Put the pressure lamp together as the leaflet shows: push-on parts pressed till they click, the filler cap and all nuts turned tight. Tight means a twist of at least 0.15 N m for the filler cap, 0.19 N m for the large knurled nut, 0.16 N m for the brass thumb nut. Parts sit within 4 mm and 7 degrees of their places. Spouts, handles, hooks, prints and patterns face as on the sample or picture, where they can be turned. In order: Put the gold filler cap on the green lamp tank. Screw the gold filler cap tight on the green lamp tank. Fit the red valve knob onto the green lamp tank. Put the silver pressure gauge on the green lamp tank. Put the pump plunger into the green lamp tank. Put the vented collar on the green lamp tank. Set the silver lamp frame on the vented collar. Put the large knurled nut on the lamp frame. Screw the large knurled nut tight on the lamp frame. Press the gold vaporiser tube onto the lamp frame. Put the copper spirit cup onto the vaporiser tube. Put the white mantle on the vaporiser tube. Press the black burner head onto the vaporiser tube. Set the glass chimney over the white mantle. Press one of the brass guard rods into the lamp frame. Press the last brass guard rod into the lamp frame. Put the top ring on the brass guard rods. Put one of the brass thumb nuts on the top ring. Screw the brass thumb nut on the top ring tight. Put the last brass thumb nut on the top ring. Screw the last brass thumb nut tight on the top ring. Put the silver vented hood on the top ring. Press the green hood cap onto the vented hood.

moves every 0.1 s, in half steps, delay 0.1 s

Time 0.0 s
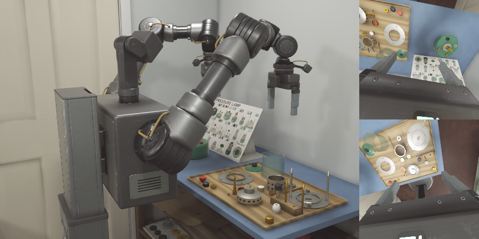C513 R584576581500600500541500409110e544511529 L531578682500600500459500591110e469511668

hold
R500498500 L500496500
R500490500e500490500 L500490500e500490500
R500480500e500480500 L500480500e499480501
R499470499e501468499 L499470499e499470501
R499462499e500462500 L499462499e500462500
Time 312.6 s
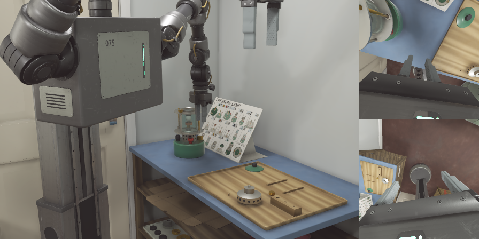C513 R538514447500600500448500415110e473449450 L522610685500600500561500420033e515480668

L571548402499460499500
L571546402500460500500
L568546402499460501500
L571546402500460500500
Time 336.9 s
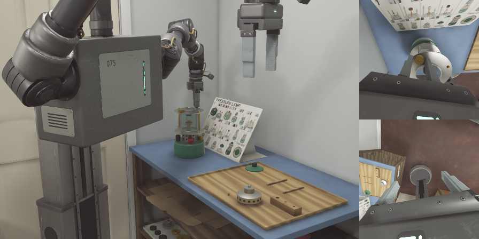C513 R538527447500600500448500415110e473462450 L517603744500600501531501405032e500511679

L497500500500384500500
L500500500500382500500
L500498500500384500500
L501500499500384500500
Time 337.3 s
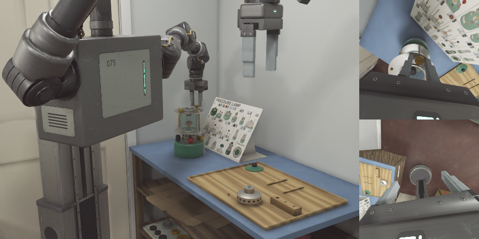C513 R538527447500600500448500415110e473462450 L517603744501600501591500458032e498515680

L499500499500384500500
L499500499500384500500e524544498
L499498499500384500500
L501500499499384499500
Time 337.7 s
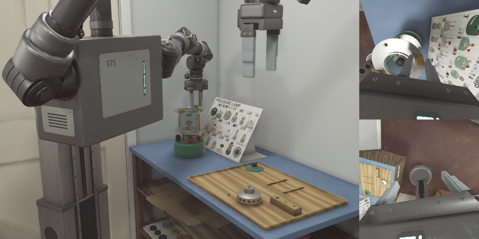C513 R538527447500600500448500415110e473462450 L517603744500600501592499539032e501522681

L500498500497382500500e524520495
L500498500499384501500e511504497
L499498499499382501500e503498500
L499500499500382500500e500500500
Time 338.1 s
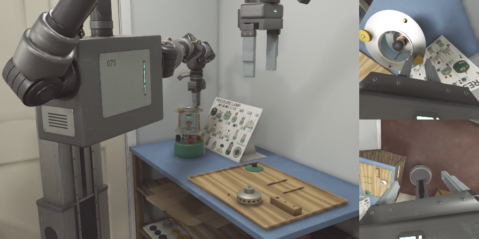C513 R538527448500600500448500415110e473462450 L517603744500600500534500594032e506527680

L499500499501382499500e497502500
L500500500500390500496e501502501
L500498500500426500500
L500498500500476500500
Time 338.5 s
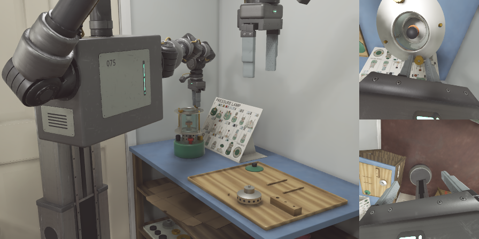C513 R538527447500600500448500415110e473462450 L517603744500600500454500589032e505527680

L499500499500540500500
L497500500500588500500
L497498500500612500496
L500498500500618500500
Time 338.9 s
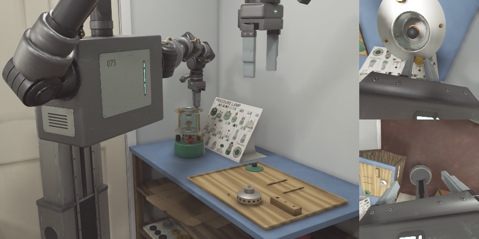C513 R538527447500600500448500415110e473462450 L517603744500600500480500598025e502523680

L500500500500616500496
L501500499500618500500
L501500499500618500496
L501500499500616500500
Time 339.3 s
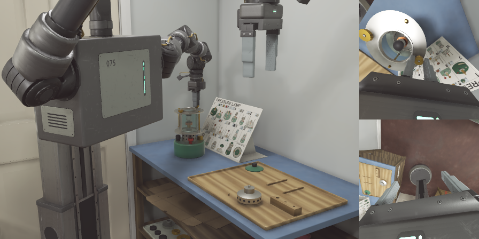C513 R538527447500600500448500415110e473462450 L517603744500600500550500586023e500518680

L500500497500616500500
L499500499500616500500
L499502499500618500500
L499502499500620500500
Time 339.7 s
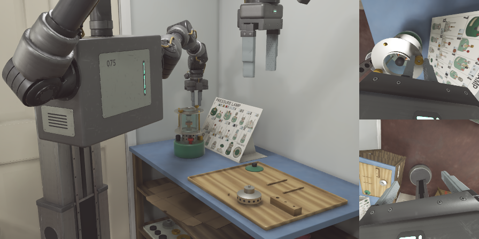C513 R538527448500600500448500415110e473462450 L517603744500600501598500522023e499512679

L499502499500618500500
L499502499500616500500
L497502497501616501500
L497502497501618501500
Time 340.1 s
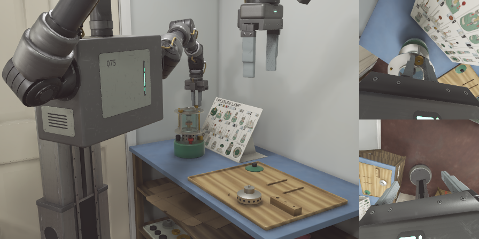C513 R538527447500600500448500415110e473462450 L518603744501600501581500442023e501510679

L497502497500618503500
L497502497500616503500e501504501
L496502499501618501500
L497502500501618501500
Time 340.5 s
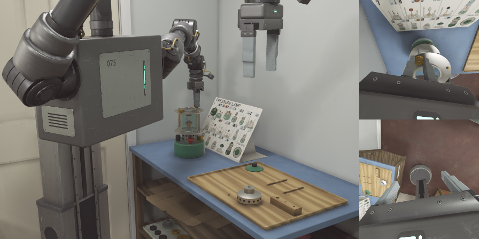C513 R538527447500600500448500415110e473462450 L518603744501600500512500401023e503509678

L497502500501618501500e503502500
L497502500501610501500
L497502500500570500500
L499502501500528500500
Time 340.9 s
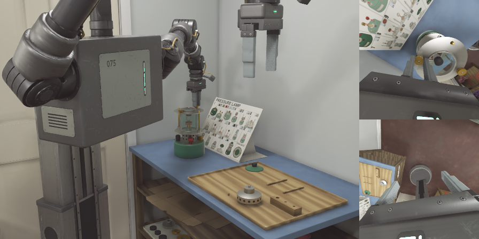C513 R538527447500600500448500415110e473462450 L517603744501600500435501424023e503509678

hold
hold
L499502501500454500510
L499502501500406500509
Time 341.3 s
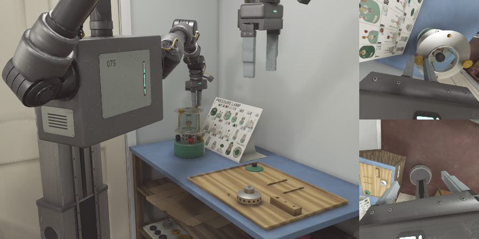C513 R538527447500600500448500415110e473462450 L517603744501600500426500433023e503510678

L499500501500382500500
L499500501500382500500
L499498501500382500500e485508505
L500498500500384500500
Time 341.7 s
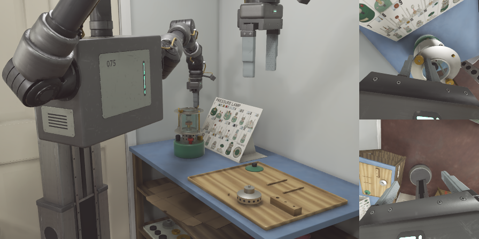C513 R538527448500600500448500415110e473462450 L517604744501600500490500401032e501510679

L501500499500384500500
L500500500501384501500
L500500500500384500500
L500500500500384500500e500530506
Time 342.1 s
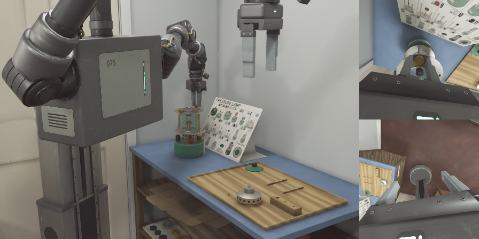C513 R538527447500600500448500415110e473462450 L517603744501600501567500426032e499512680

L499500499500384500500
L500500497499384501500
L499500499499384501500
L500500500500382500500
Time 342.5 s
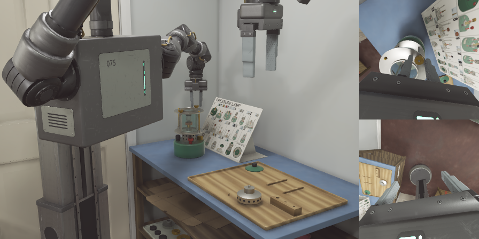C513 R538527447500600500448500415110e473462450 L517603744500600501600500498032e499518681

L500500500500384500500e528542499
L499498499500384500500
L501498499500384500500e521522498
L500500500500384500500e507506498
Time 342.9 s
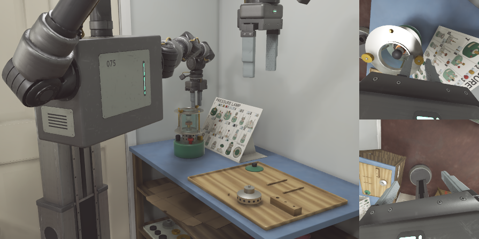C513 R538527447500600500448500415110e473462450 L517604744500600501568499573032e504526680

L499500499499384499500e503504500
L499498499499382499500e500500500
L499498499500384500500e501500499
L499500499500390500497e499500501
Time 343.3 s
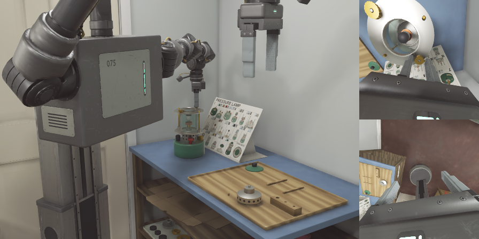C513 R538527447500600500448500415110e473462450 L517603744501600500492500600032e505527680

L500500500500426500496
L500500500499474499500
L500500500500540500497
L497500500500588500500
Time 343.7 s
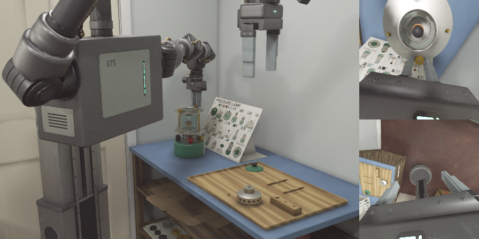C513 R538527447500600500448500415110e473462450 L517604744500600500443500583028e506528680

L497498500500612500497
L499498499500618500500
L500498500501620501500
L500500500501618501500
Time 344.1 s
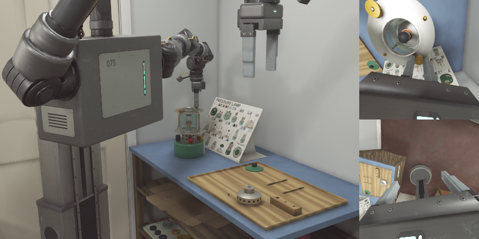C513 R538527447500600500448500415110e473462450 L517604744500600500511500599023e501521681

L500500500500616500500
L500500500500618500500
L500500500500618500500
L500500500500618500500
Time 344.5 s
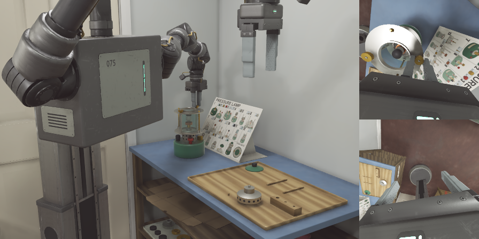C513 R538527447500600500448500415110e473462450 L517604744500600500581500559023e499515680

L500500500500616500500
L500500500501618501500
L500500500501618501500
L500500500500618500500
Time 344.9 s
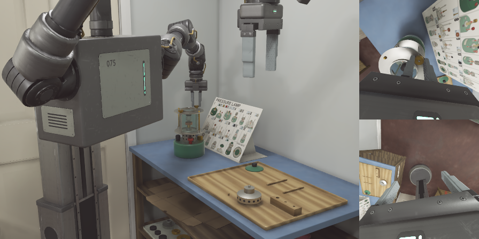C513 R538527447500600500448500415110e473462450 L517604744500600500598500480023e500511679

L500500500500618500500
L500500500500616500500
L500500500500616500500
L500500500500616500500e499500499
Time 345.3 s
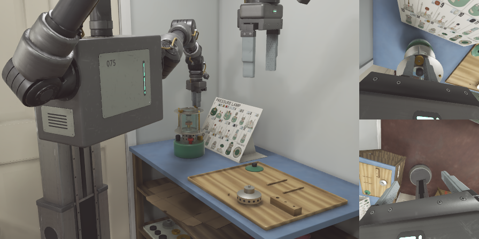C513 R538527447500600500448500415110e473462450 L517604744500600500550500414023e502510678

L500500500500618500500
L500500500500618500500e497500500
L500502500501618501500
L500502500501610499500e497500500
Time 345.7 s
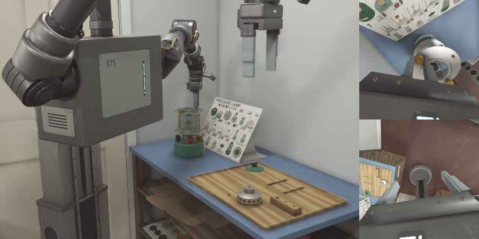C513 R538527447500600500448500415110e473462450 L517604744500600500470500405023e503510678

L501502499500572500500
hold
hold
hold
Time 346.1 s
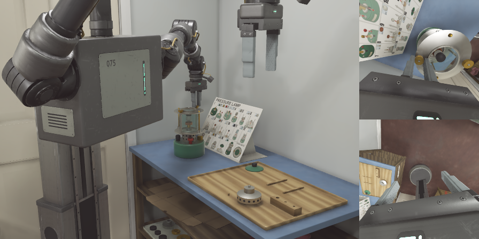C513 R538527447500600500448500415110e473462450 L517604744500600500426501433023e503510678

L500500500500456500508
L500500500500412500500
L500500500499390499500
L500498500499390499500
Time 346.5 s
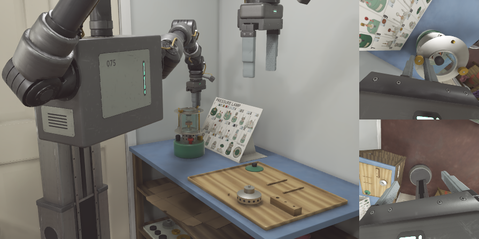C513 R538527447500600500448500415110e473462450 L517604744500600501449501414031e502510678

L499498501500388500500
L499498499501388501500
L499498499500388500500
L500498500500390500500
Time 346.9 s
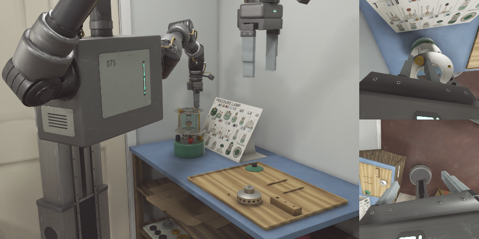C513 R538527447500600500448500415110e473462450 L517604744500600500525500403031e500511679

L500498500500392500500e494524506
L500500500500390500500
L499500499500388500500
L499498499500390500500
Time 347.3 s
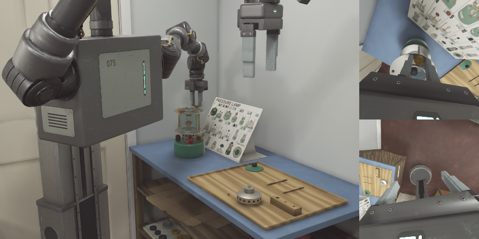C513 R538527447500600500448500415110e473462450 L517604744501600501586500449031e499515680

L499498499500390500500
L499498499499398501497
L501500499499432501500
L501500499500476500496
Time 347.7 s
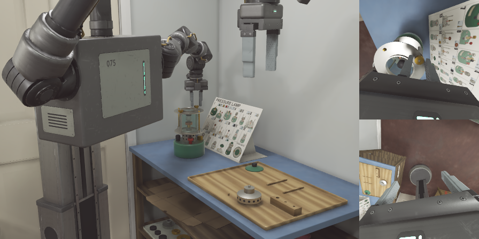C513 R538527447500600500448500415110e473462450 L517603744500600501597500524031e500520681

L499500499500532500497
L497498500500574500500
L499498501500596500497
L500500500500600500500
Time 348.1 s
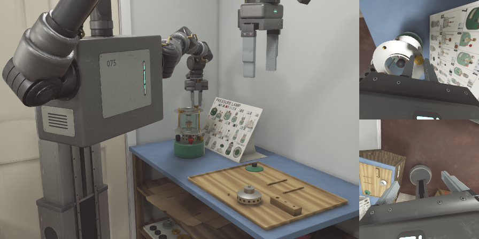C513 R538527447500600500448500415110e473462450 L517603744500600501599500512025e500519681

L500500500500598500497
L500500500500598500500
L500500500501598501500
L500502500501598501500
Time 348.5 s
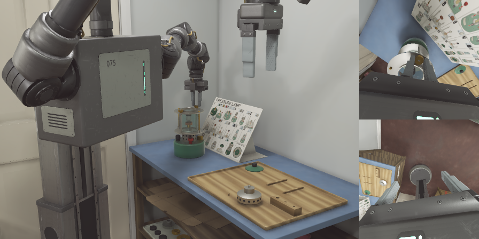C513 R538527447500600500448500415110e473462450 L517603744500600500583500445023e499514680

L500502500500598500500
L500502500500598500500
L500502500500598500500
L500502500500592500500
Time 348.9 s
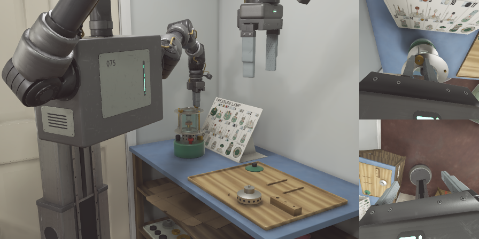C513 R538527447500600500448500415110e473462450 L517603744501600500520500402023e500510679

L500502500501558501496
L500502500501524501508
hold
hold
